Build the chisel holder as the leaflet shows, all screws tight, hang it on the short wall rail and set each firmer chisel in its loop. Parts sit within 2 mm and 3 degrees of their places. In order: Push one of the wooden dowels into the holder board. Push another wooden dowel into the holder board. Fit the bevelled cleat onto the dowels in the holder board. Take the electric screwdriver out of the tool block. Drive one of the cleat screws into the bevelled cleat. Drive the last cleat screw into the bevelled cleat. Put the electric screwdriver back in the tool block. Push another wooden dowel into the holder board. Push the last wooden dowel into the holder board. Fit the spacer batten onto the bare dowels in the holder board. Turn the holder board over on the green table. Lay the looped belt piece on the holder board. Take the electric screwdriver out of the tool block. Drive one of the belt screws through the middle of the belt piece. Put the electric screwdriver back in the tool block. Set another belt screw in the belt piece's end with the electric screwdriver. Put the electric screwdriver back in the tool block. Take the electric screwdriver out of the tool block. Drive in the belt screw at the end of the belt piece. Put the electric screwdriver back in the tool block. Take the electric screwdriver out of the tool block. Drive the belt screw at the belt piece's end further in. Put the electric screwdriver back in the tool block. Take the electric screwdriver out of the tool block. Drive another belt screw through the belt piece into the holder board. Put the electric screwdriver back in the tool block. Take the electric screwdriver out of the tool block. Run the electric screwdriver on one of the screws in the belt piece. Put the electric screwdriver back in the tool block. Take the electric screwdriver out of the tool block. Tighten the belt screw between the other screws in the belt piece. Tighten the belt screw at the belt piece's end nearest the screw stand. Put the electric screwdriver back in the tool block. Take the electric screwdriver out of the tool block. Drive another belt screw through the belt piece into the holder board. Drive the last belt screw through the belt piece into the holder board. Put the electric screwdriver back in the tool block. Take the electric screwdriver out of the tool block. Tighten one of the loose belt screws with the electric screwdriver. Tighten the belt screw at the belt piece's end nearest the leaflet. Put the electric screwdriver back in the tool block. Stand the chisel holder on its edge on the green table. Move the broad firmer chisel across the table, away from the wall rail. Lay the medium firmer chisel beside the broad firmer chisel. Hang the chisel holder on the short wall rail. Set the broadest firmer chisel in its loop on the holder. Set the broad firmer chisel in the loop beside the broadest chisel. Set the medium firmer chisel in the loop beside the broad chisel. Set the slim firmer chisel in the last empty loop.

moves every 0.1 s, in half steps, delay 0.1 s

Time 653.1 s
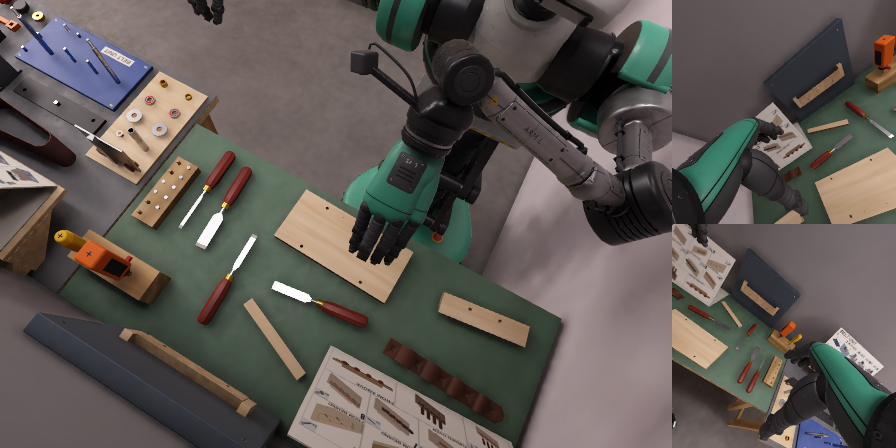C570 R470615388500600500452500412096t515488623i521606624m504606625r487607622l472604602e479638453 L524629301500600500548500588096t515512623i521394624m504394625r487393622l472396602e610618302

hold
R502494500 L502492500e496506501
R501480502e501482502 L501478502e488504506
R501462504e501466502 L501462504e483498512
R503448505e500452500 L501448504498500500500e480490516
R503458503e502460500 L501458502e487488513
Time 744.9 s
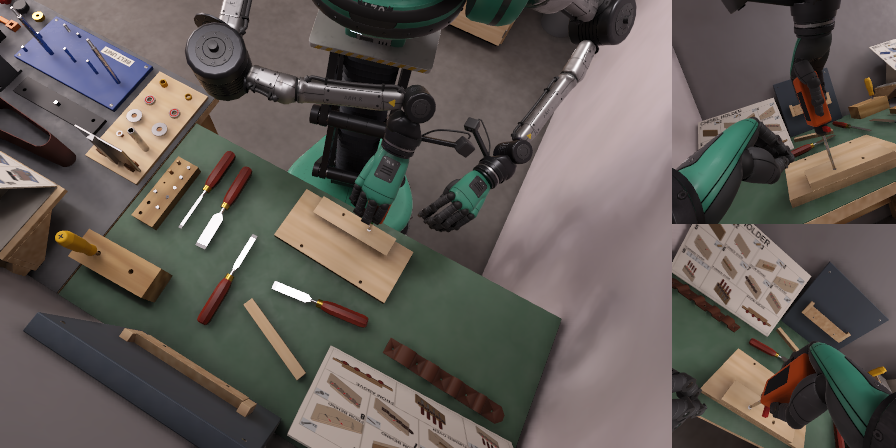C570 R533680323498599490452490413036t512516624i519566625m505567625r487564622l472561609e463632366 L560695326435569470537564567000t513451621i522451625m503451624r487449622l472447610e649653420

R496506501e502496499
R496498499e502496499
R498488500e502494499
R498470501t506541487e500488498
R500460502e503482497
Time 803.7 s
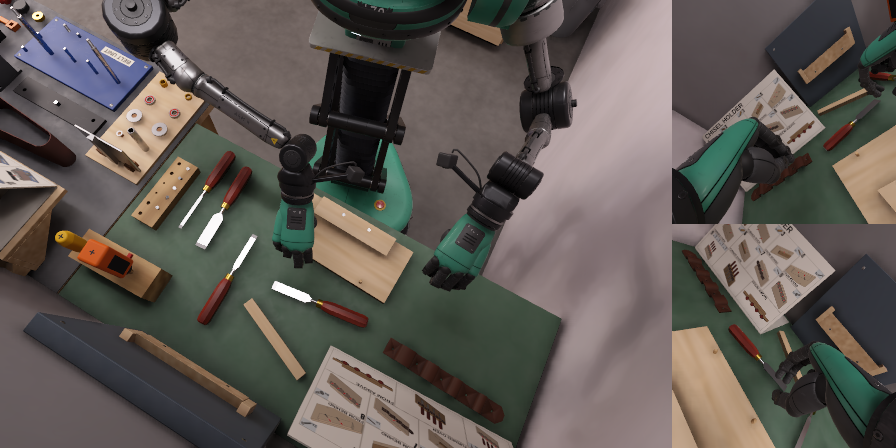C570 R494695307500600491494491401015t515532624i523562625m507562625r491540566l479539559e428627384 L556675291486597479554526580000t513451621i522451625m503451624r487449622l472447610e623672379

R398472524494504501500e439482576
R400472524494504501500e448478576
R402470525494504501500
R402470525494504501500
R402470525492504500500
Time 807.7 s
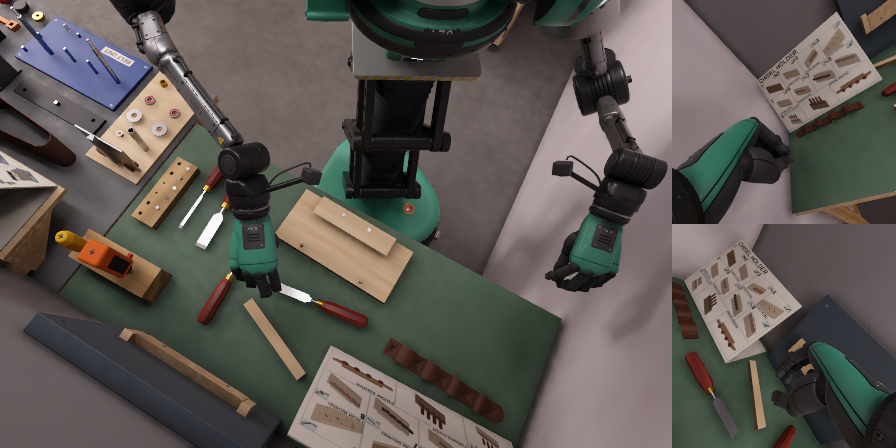C570 R483675287503597475510475404022t515529625i524567627m507564626r490539568l479539560e430619391 L613675290492597476531526591000t513450621i522451625m503451624r487449622l472447610e655672392

Rt501464497i497531497m498531500r495550552l496528547
Rt501475495i497521495m498528497r498565535l493557537
Rt500487497m498518497r500550510l493556514
Ri500505499m499509498r501519499l498533497
Rr500507499l500514495
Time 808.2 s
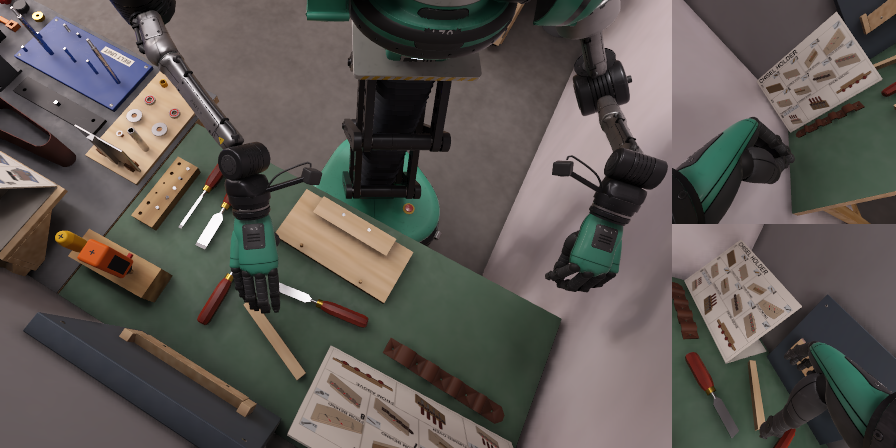C570 R483675287503597475510475404096t515488623i521605624m504605626r487603622l472593607e430619391 L613675290492597476531526591000t513450621i522451625m503451624r487449622l472447610e655672392

Rl500508496
R499502498500504500500t500508501i500492501m500497500r500497500l499497502
R499516485504516499500t500514501i500486501m500491500r500490500l500490504
R500530473507530497500t500515501i500486501m500488500r500489500l500491504
R500536465509536496500t500513500i500488500m500488500r500489500l500493503
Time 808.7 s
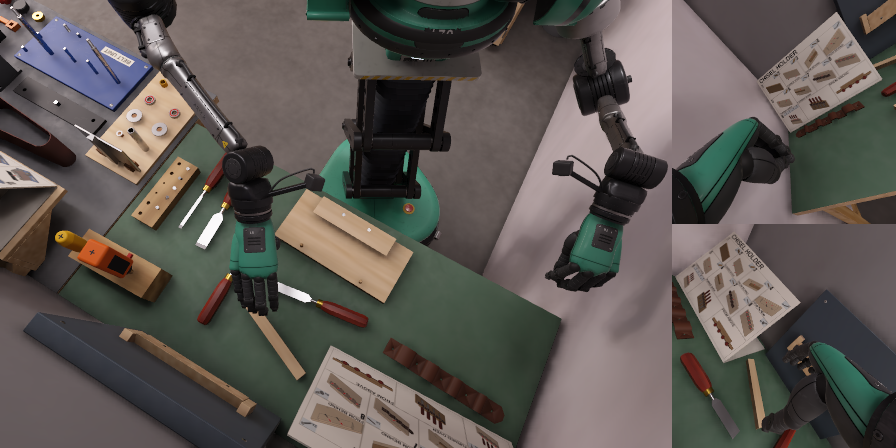C570 R483677285502597477503477403084t515498624i521595625m504600625r487598622l472594607e431619389 L613675290492597476531526591000t513450621i522451625m503451624r487449622l472447610e655672392

R498536465509538496500t500513500i500488500m500488500r500489500l500491502
R498536465509538496500t500513500i500489500m500488500r500489500l500491501
R499536467509536498500t500505500i500495500m500488500r500489500l500491500
R499536467509536498500t500503500i500495500m500495500r500495500l500497499
R497536467509536496500t500502500m500495500r500495500l500497500
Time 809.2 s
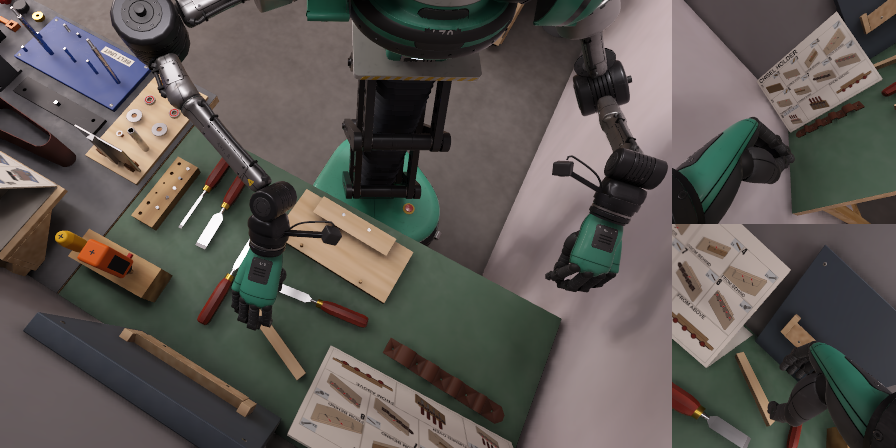C570 R482687277499599485469485406051t515514624i521580625m504581625r487581622l472581609e437622374 L613675290492597476531526591000t513450621i522451625m503451624r487449622l472447610e655672392

R496536466509538496500t500499500i500499500m500499500e542510444
R497536467509538498500t500509499i500495499m500496499
R497534467509536498500t500502500i500499500m500498500
R497536469509536498500t500507500i500496500m500498500
R497536467507536497500t500498500i500502500
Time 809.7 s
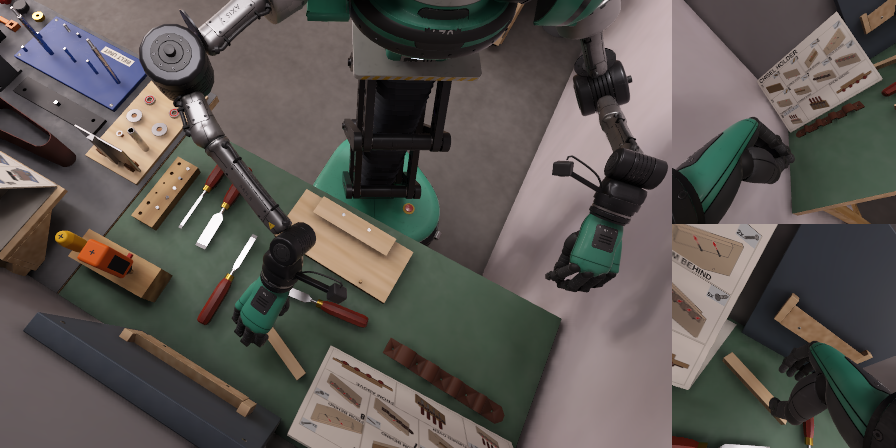C570 R481697268499600494439495421041t515519624i521575625m504577625r487578622l472579609e448626360 L613675290492597476531526591000t513450621i522451625m503451624r487449622l472447610e655672392

R499540469507534497500
R500554475507528497500i500502500
R500558484504518499500
R499540494
hold
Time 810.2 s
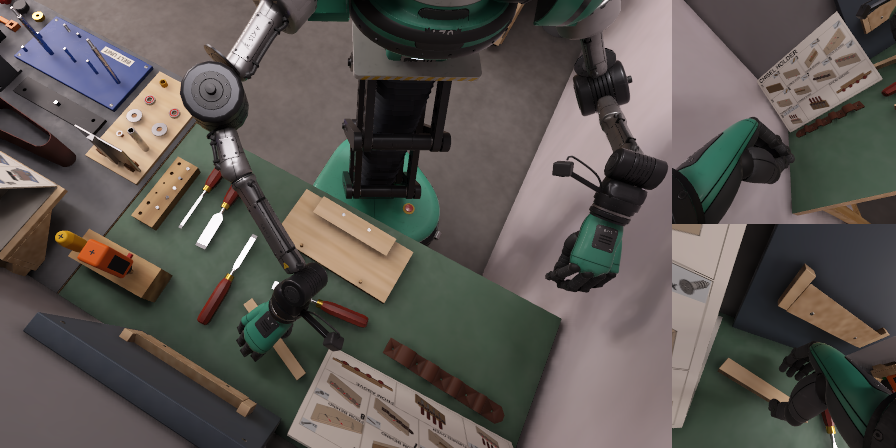C570 R481710262501600500422501437043t515518624i521576625m504576625r487578622l472579609e462633350 L613675289492597476531526591000t513450621i522451625m503451624r487449622l472447610e655672392

R500500500
R500498500500502500500
hold
R500500500500500500500
hold
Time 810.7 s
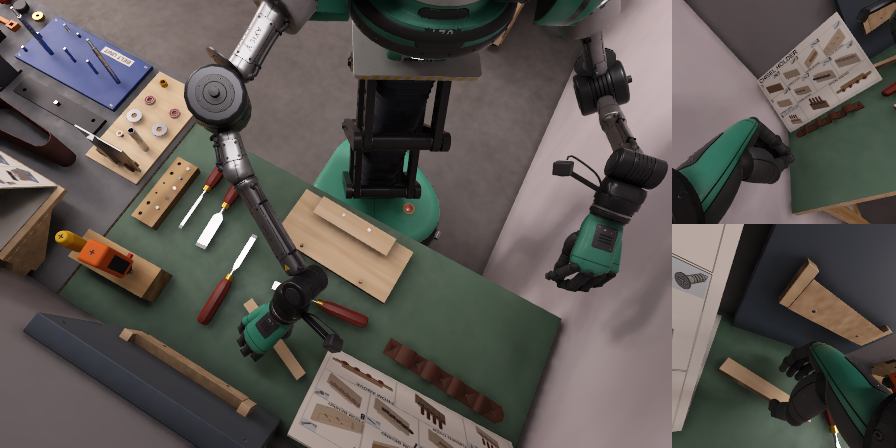C570 R481711262500600500421500438043t515518624i521576625m504576625r487578622l472579609e463634350 L613675290492597476531526591000t513450621i522451625m503451624r487449622l472447610e655672392

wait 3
R502498500
hold
hold
R502504500
R502530500e512508494
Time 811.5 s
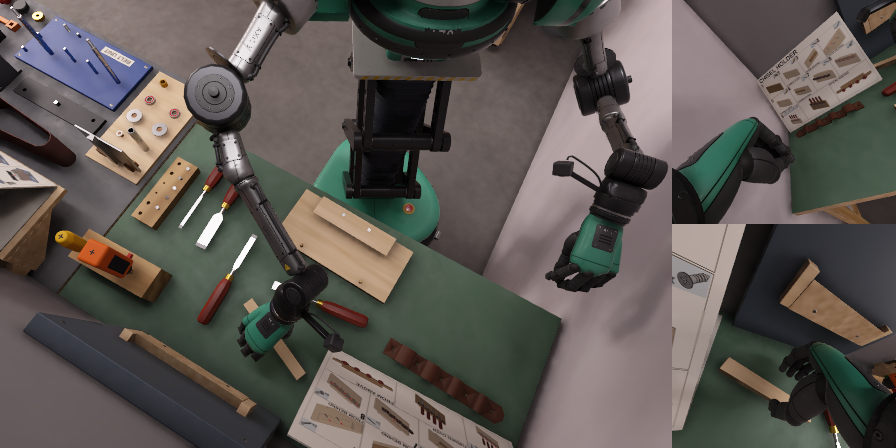C570 R481711262500600500422500438043t515518624i521576625m504576625r487578622l472579609e463634350 L613675290492597476531526591000t513450621i522451625m503451624r487449622l472447610e655672392

R502554500e520518494
R500556500
R500540500
R498520500
hold
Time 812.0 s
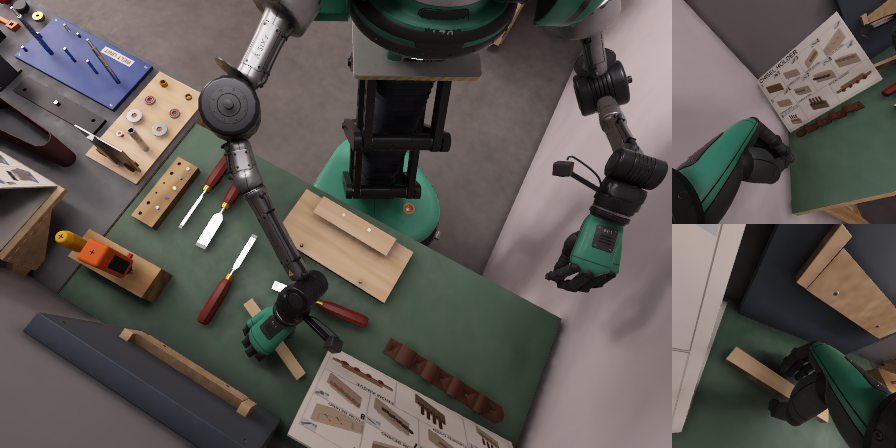C570 R481722262500600500422501438043t515518624i521576625m504576625r487578622l472579609e467638349 L613675289492597476531526591000t513450621i522451625m503451624r487449622l472447610e655672392

hold
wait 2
Rt500504500i500495500m500495500r500495500l500496500
hold
Rt500504500i500496500m500495500r500494500l500496500
Rt500503500i500496500m500495500r500494500l500496500
